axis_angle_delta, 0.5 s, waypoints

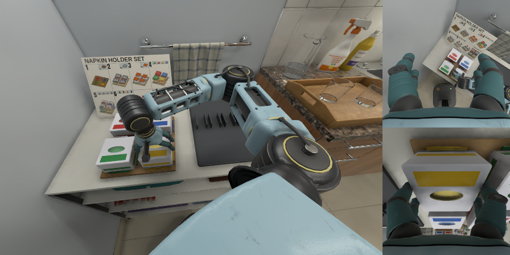R 409 -130 82, 18 -13 -97, 57 82 0, 112, tips 18 -65 130, 19 67 130, -19 65 131, -19 -64 131. L 445 31 610, 64 -7 -77, -4 -100 6, 112, tips 19 66 131, 19 -66 131, -19 -66 131, -19 66 131. Base. Head -41 49. Camera 112 -52 505, 49 -44 -75, -66 -75 0

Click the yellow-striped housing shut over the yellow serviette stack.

right position: 0.0 0.0 -0.7; rotation: -0.74 -0.15 -0.66 0.1; gripper: 10.1; thumb: 0.0 2.7 0.5; index: 0.0 -4.2 0.5; middle: 0.0 -4.4 0.4; ring: 0.0 4.2 0.4
left position: 0.0 0.0 0.0
base: 0.0 0.0 0.0
